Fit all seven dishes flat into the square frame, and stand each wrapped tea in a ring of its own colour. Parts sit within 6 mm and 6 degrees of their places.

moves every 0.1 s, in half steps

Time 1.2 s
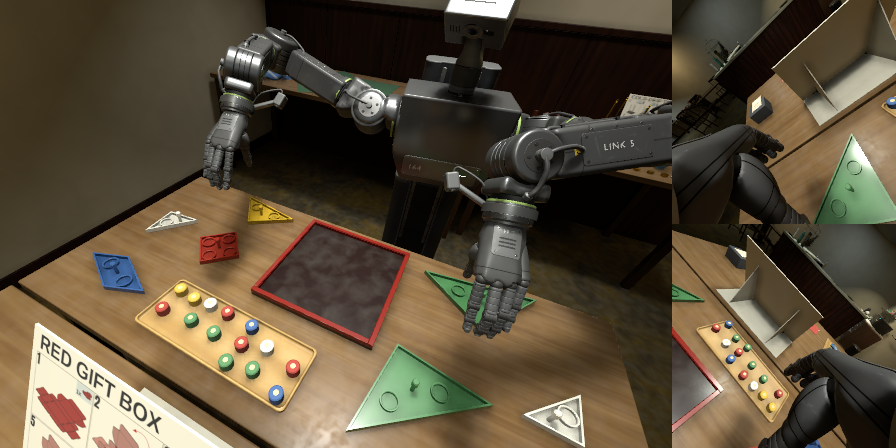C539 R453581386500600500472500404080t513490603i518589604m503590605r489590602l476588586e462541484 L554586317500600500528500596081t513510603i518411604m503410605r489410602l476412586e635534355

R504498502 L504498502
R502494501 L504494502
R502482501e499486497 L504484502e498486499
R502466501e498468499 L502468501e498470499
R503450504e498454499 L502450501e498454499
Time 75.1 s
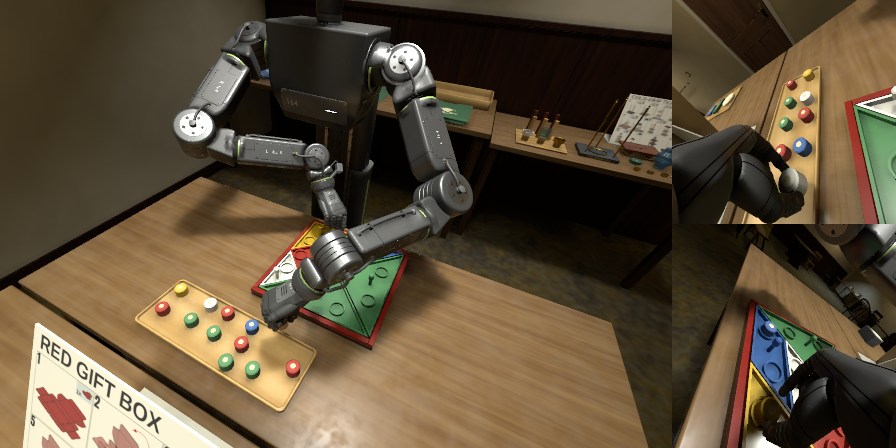C539 R507635412500600501556500417021t511516604i512561606m506538553r491536547l481535543e420579426 L483632337500600499598500519012t513479604i513444605m506463558r492466552l482467547e562587384

R441460465500504500500t501498500r500499504l500499503 L584466622502508501500r500500498
R409474444t501500500m500500505r500497504l501499505e421446513 L587486628503508499500m500500497r500500498l500500498e624466550
R389488427500506500500m500500505r500498504l500499504e411440524 L587494630503508499500
R382496413r500499504l500500502e416436527 L588498631503508499500m500500498r500500498l500499498
R386498404499506502500i500499500m499499503l500500501e433440524 L588500631503508499500
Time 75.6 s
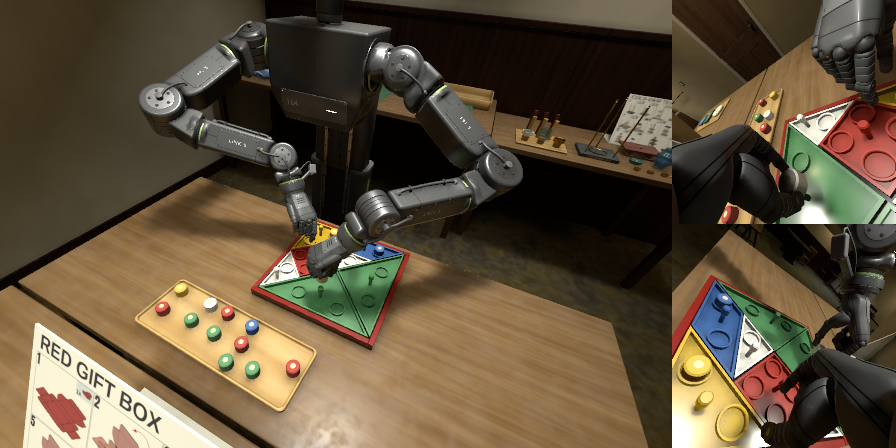C539 R486631397500600501553501415023t513515604i512564606m506537561r491534554l482533548e403567429 L502629365500600499599500513012t513479604i513444605m506463555r492466550l482466545e590579395

R400498395497506501500l501500501e456448514 L587510628503508499500m500499498r500499498l500499498
R412498387498506499500m500500501r500500501e478452500 L582520621503508499500
R427498379498506499500l500500501e501458485 L567534601503508499500
R442498371500508500500l500500501e524462469 L549540574
R457500362e545468457 L529532542r500499499l500499500
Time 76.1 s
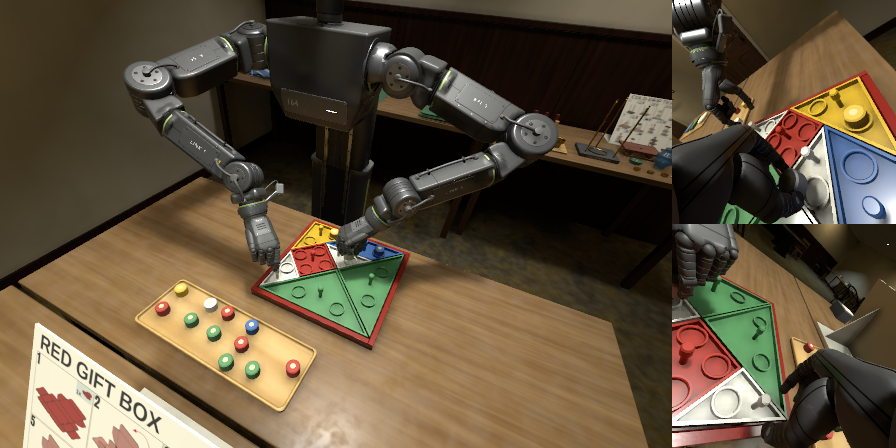C539 R469631369500600501549501413022t513515604i513563606m505537562r491534555l482533549e399556428 L517635387500600500600500509013t513479604i513444605m506462553r492465548l482466543e606562404

R469506357497506501500e567478448 L513518519500502500500
R479516359497506501500
R489526371497506501500 L500502504
R495530400497506501500
R499526433
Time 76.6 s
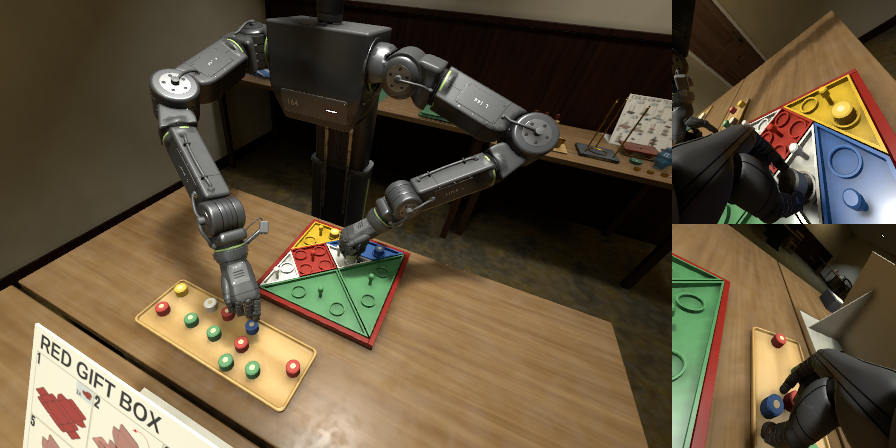C539 R465635342500600501546501411022t513515604i513563606m505537562r491534555l482533550e417556417 L518637388500600500600500508013t513479604i513444605m506462553r492465547l481465543e607561405

R500516467
R501508489
R502504501
hold
hold
hold
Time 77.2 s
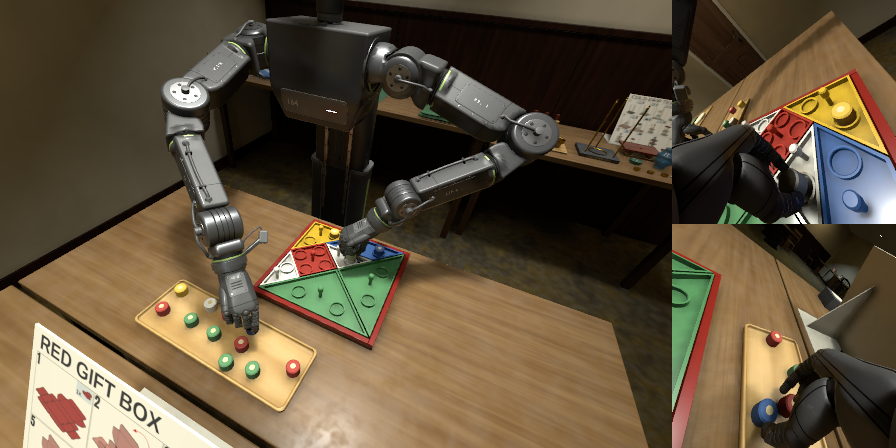C539 R465638337500600500545500411022t513515604i513563606m505537562r491534555l482533550e422560416 L518637388500600500600500508013t513479604i513444605m506462553r492465547l481465543e607561405

hold
R500504504 L501500503
R500510504 L501504503
R500518504498500499500 L501508503
R498524504t500502501i500496500 L498512504
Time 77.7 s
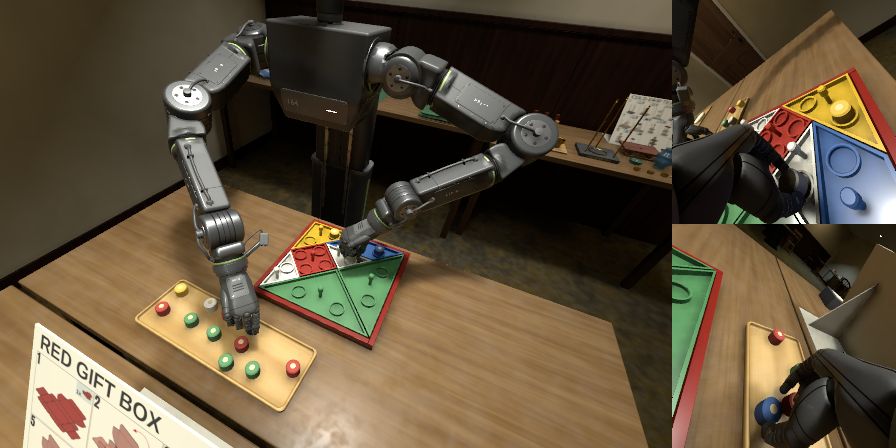C539 R465640337500600500545500411022t513515604i513563606m505537562r491534555l482533550e422561417 L519638388500600500600500508013t513479604i513444605m506462553r492465547l481465543e606561405

R498524504t500505501i500494500 L498510504
R498518504t500505500i500494500e509526504 L498508504t500492498i501508498r500499500
R500510504t500506500i500493500e504520506 L501504503t500497500i500503500r500499500
Rt500506500i500493500 L501502503t500501500i500499500r500501500
Rt500502499i500496499 L499500502t500501500i500499500r500501500
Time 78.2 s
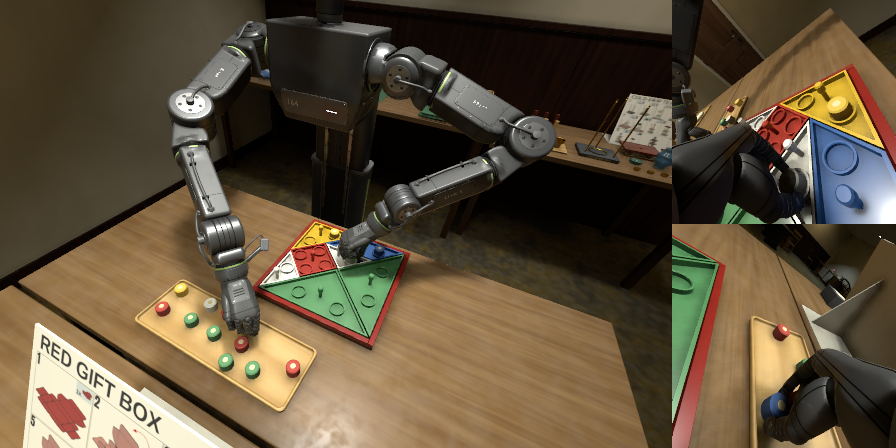C539 R465643338500600499545500411013t512520605i512556606m506537562r491534555l482533550e424566418 L519640389500600500600500508015t513480604i512443605m506462553r492465547l481465543e606563405

R500494504t500507498i501493498m500500499r500500499 L498496499t500502500i500498500
R505476509t501511497i502488496m500500497r500500497l500500498 L500478487500498500500t500502500i500498500
R513452519t501514497i502488496l501500498 L505458467500496500500t500503500i500497500
R532434544500498500500i502487496m500500497 L509452431500494500500i500497500m500501503r500500502l500501502
R553428570500496500500t501514496m500500497r500500498l501501498 L511458397500490500500t500502500i500497500m500500505r500501503l500501503
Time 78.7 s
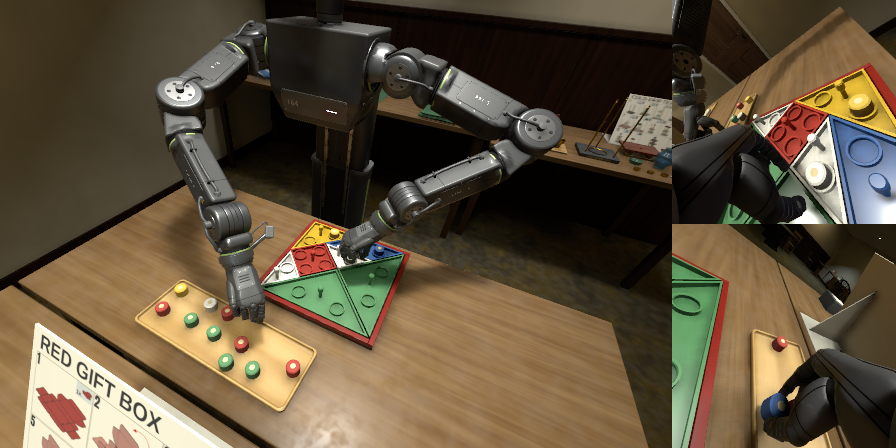C539 R467637341500600499545499411013t512520605i513555605m506537559r492533553l482533548e419560417 L519634382500600500600500510019t513483604i512439605m506462553r492465548l481465544e606559403

R575444593500494500500t501514497r500500498 L508474371500488500500m500500505r500502504l501502504
R589466611501494498500e480482504 L501486359500488500500t500501500m500500505r500501505l500500503
R598484620503492499500m500500497r500500498l500500498 L487494359500488500500i500499500m500501504l501501503
R601494623503492499500 L472496363498488499500m500501504r500499503
R601498623501492498500 L453498371498486499500r500500502l501501502
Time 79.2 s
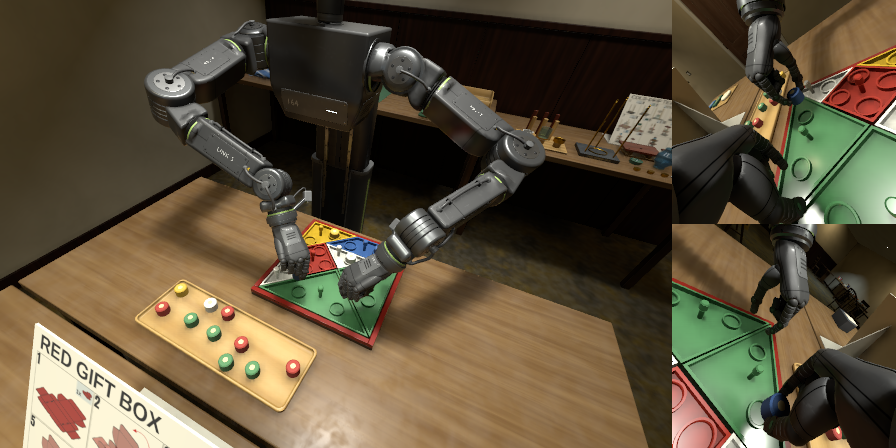C539 R489629366500600500550500414012t512521605i513555605m506537555r492534550l482534545e414557419 L518631349500600501598500520021t513484604i512437605m506464562r492466554l482467549e599569398

R601498623500494500500m500500498r500501498l500500498e529534496 L434500378498486499500l500500501
R599498622500494500500e542532491 L415502386498486499500l500500501
R597500622500494500500e553538492 L402506394496486498500
R593504615501492498500e555568506 L394518405496488498500
R586508607501492498500m500501499r500501499l500501500e555596524 L396530420496488498500
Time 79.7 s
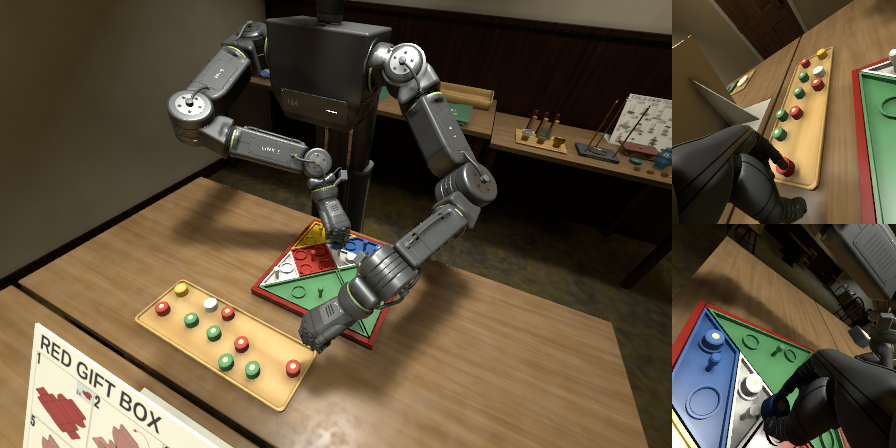C539 R509630390500600499554499416012t512521605i513555605m506537553r492534548l482534543e423566418 L501632325500600501596500529021t513484604i512437605m506464562r492467555l482467550e573582384

R568524585e545608539 L417532443496490498500
R547536560500496500500e537600548 L444526464
R526538534e522572542 L470514484
R510528516e510546531 L488506497498498499500
R502514505
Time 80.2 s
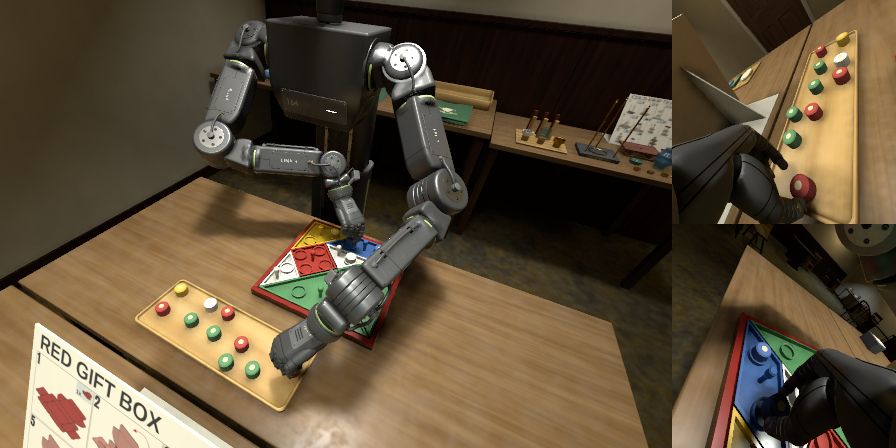C539 R519637403500600499557500418013t512521605i513555605m506538552r492535547l482535543e430586427 L489637317500600501594500533021t513484604i512437605m506464562r492467555l482467550e557584380

L499500502
hold
hold
hold
R501502503e499508506
R501506503e501514512
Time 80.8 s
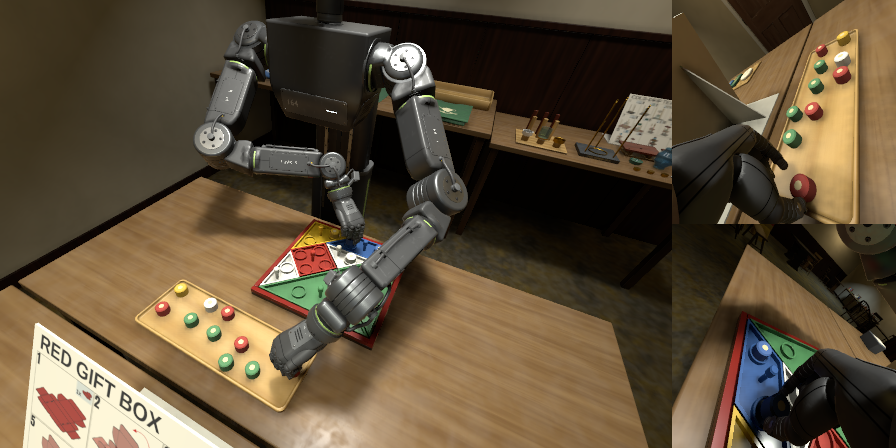C539 R519637403500600499557499417013t512521605i513555605m506538552r492535547l482535543e430587428 L489638317500600500594500533021t513484604i512437605m506464562r492467555l482467550e557584380

R500510504e501520516 L498504504
R498512504e500520518 L498510504
R499510502e500516513 L498518504
R499508502t501510498i501491498r500501500 L499524502t500498500i500503500
Rt500504499i500497499r500501500 L499522502t500496500i500505500
